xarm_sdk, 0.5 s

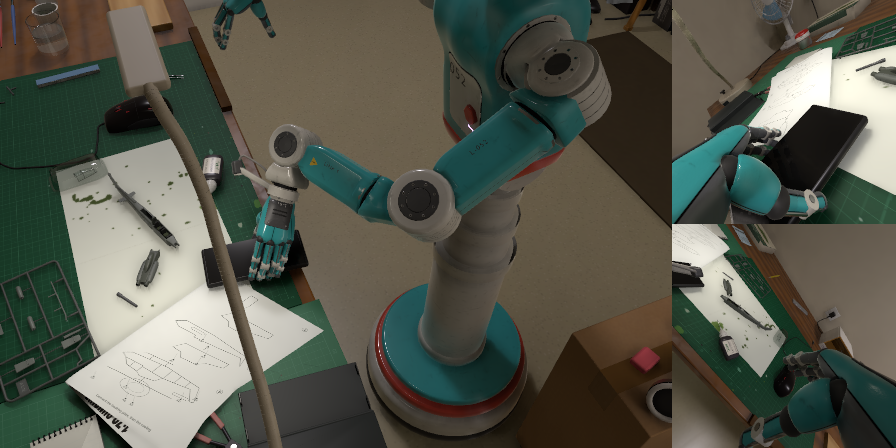R 359 -200 952, 0 0 -100, 100 0 0, 63, tips 10 -8 81, 14 69 82, 3 70 83, -8 70 80, -19 69 68. L 441 60 770, 37 -7 -92, -35 -94 -7, 63, tips 14 2 82, 13 -75 80, 1 -69 83, -12 -66 81, -19 -75 63. Camera 521 600 1440, -23 -62 -75, -93 36 -1
right.set_servo_cartesian([359.5, -199.5, 952.0, -179.8, 0.0, 90.0])
right.set_gripper_position(850)
right.move_thumb(9.8, -7.6, 81.3)
right.move_index(13.9, 69.4, 82.1)
right.move_middle(2.6, 69.9, 82.7)
right.move_ring(-8.3, 70.1, 80.3)
right.move_little(-18.6, 68.7, 67.6)
left.set_servo_cartesian([440.8, 59.9, 769.8, -175.4, -21.9, -22.0])
left.set_gripper_position(850)
left.move_thumb(13.9, 1.9, 81.8)
left.move_index(13.5, -75.3, 79.6)
left.move_middle(1.3, -69.3, 82.8)
left.move_ring(-11.6, -66.4, 80.8)
left.move_little(-19.3, -74.6, 63.3)

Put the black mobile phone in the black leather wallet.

right.set_servo_cartesian([359.5, -199.3, 951.9, -179.8, 0.0, 90.0])
left.set_servo_cartesian([441.6, 59.7, 775.6, -175.5, -22.0, -22.0])
left.set_gripper_position(663)
left.move_thumb(9.8, -6.1, 80.8)
left.move_index(13.6, -75.9, 78.5)
left.move_middle(3.0, -56.2, 83.2)
left.move_ring(-12.0, -61.3, 81.6)
left.move_little(-18.8, -74.3, 63.2)
